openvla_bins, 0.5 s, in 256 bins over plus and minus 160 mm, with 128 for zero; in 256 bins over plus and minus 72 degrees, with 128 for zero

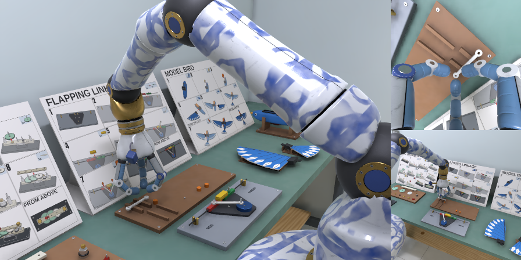R -122 146 930, 14 96 25, -89 1 45, 20, tips 0 -18 133, 16 9 132, -16 9 133. Base. Camera 485, 1 -95 -32

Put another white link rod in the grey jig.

117 135 131 127 137 131 37 128 128 128 128 128 128 128 128 128 128 128 128
